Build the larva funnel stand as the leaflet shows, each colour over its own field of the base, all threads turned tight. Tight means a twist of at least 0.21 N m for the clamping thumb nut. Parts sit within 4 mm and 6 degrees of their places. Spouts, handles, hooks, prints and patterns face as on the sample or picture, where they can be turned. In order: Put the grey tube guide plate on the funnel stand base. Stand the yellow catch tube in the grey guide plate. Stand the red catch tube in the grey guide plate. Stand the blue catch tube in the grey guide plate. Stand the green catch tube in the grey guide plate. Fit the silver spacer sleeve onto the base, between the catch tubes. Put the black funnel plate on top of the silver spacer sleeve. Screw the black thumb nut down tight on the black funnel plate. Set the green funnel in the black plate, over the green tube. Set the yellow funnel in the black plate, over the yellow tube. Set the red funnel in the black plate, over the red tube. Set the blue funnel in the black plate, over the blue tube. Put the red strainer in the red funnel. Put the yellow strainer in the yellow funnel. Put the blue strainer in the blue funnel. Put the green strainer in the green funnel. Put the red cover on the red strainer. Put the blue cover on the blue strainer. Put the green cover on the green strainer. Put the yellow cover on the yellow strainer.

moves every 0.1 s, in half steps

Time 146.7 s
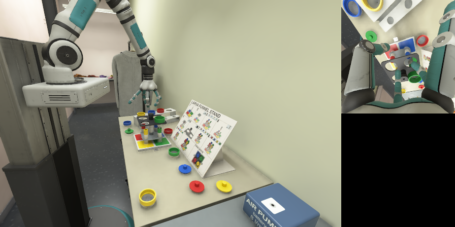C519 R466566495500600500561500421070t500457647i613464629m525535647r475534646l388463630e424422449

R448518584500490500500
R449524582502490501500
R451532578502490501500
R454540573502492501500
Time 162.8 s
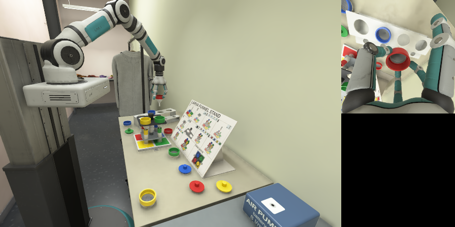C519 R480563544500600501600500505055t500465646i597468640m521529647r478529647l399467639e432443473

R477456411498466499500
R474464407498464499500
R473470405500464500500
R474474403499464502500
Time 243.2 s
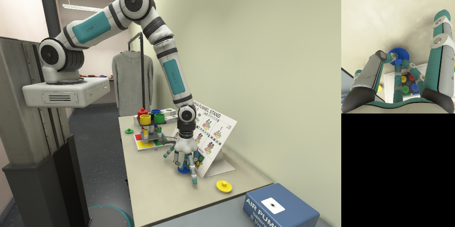C519 R518611398500600500582500558014t500486646i601467639m510512647r491512647l398467639e472458404

R498488499
R497476501i495502503l504501502
R496460503i495501503l505501503
R494440508
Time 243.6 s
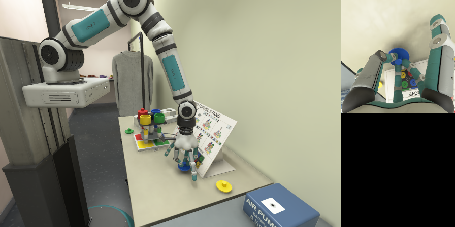C519 R518606398500600500582500558014t500486646i596469642m510512647r491512647l404469641e470454404

R490424515
R485416526
R480414537
R474418550
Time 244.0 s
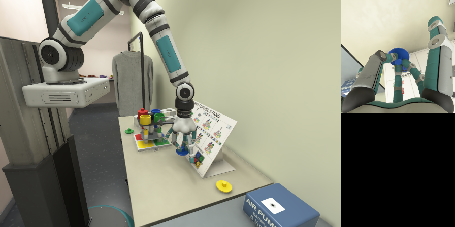C519 R515589404501600500582499558014t500486646i594469643m510512647r491512647l406469643e460440409

R469424559
R466432566
R464438569
R462446575
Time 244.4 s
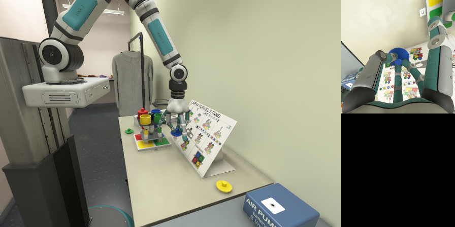C519 R509575416501600500582500558014t500486646i594469643m510512647r491512647l406469643e448428417

R460454578
R458460582
R457464584
R457468584
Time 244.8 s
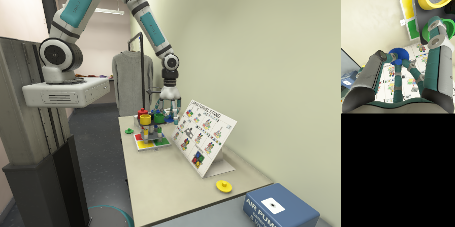C519 R499565437501600500582500558014t500486646i594469643m510512647r491512647l406469643e437421424

R457470584
R455474585
R456476586
R456482586
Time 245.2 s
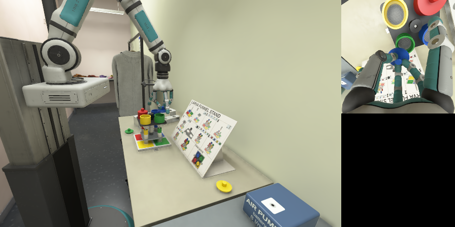C519 R490559456501600500582500558014t500486646i594469643m510512647r491512647l406469643e429418430

R456488586
R460500578
R465510568
R476518546
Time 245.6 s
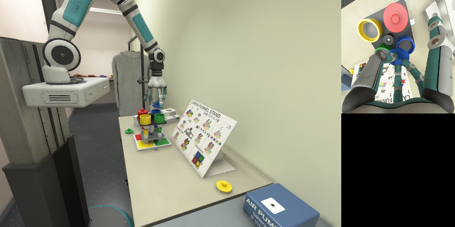C519 R482559472500600499582500558014t500486646i594469643m510512647r491512647l406469643e426418437

R485522526
R490518511
R496510503
hold
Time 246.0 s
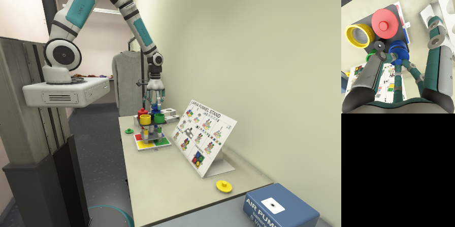C519 R479563478500600500582500558014t500486646i594469643m510512647r491512647l406469643e428420440

R497500496
R496500498
hold
R499498497
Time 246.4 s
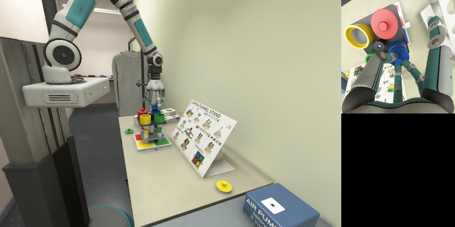C519 R479564478500600500582500558014t500486646i594469643m510512647r491512647l406469643e428420440

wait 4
R497498496
hold
hold
hold
R499500497
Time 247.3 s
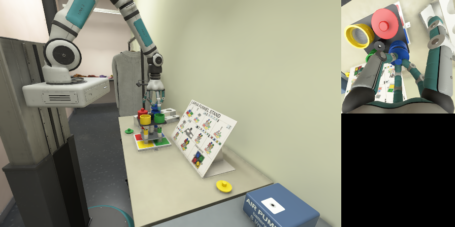C519 R479564478500600500582500558014t500486646i594469643m510512647r491512647l406469643e428420440

R499506497
R499508497
R499508497
R498508499
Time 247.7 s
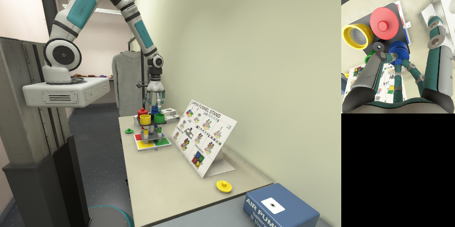C519 R479566478500600500582500558014t500486646i594469643m510512647r491512647l406469643e430421441

R496508498
R497506496
R497506496
R499506497
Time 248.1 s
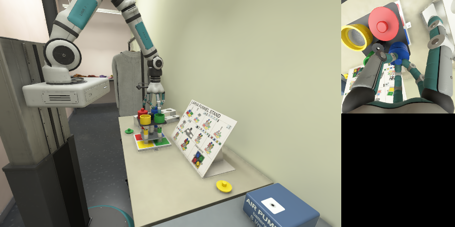C519 R479568478500600500582500558014t500486646i594469643m510512647r491512647l406469643e431422442

R498506499
hold
hold
hold
Rt500503499m498498499r501497499
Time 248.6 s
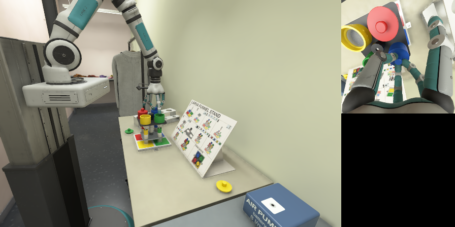C519 R479568478500600500582500558014t500486646i594469643m510512647r491512647l406469643e431422442

R499496497t500501500m499500500r500499500
Rt500499500m500501500r500501500
Rm501501500
R497496496t500499499r500501499
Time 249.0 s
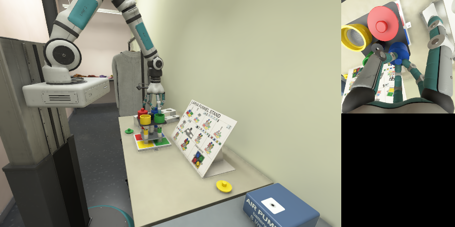C519 R479568478500600500582500558017t500484647i594469643m511514647r490513647l406469643e431422442

R496490498m501501500r499501500
R496474500t500496500m502503500r497503500
R489460499t500498500i505498497m501501500r499501500l495498497
R469458505t500496501i512496492m502503500r498503500l488496492
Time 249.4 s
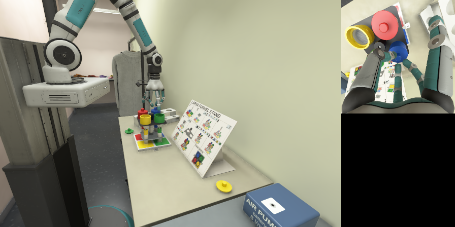C519 R478562478500600500582500558022t500482646i596468642m512515647r489515647l403468641e428420440

R447462514t500494501i513496491m503505500r497505500l487496491
R422478522t500494500i512496491l489497492
R407494526i509498493l492498493
R400508527
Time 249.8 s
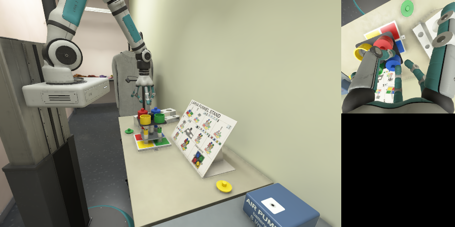C519 R460559484501600500582499558033t500475647i611464631m515520647r486520647l390464632e417416438

R402520528i503499497l497499497
R407538526l498499498
R415552523
R431570518l496499496
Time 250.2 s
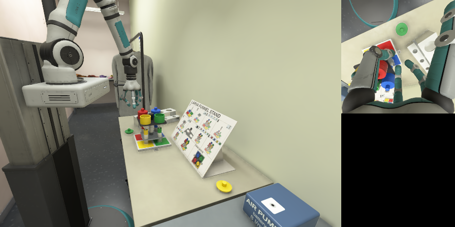C519 R441568490501600500582499558033t500475646i612463629m515520647r486520647l391464633e413417445

R447584514
R459596511
R470598508
R480596504
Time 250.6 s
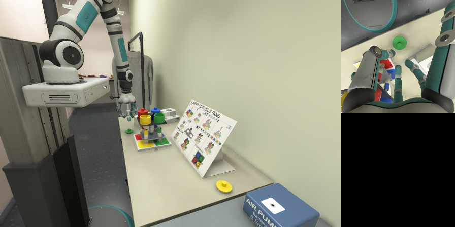C519 R432589492500600500582500558033t500475646i613463629m515520647r486520647l390464632e418427463

R488588501
R493570497
R496550498
R498528499
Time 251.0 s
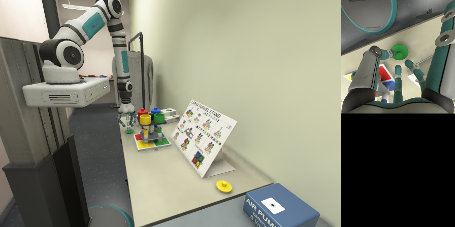C519 R431604493500600500582500558033t500475646i613463629m515520647r486520647l390464632e423440475

R499512497
R499504497
R499502497
hold
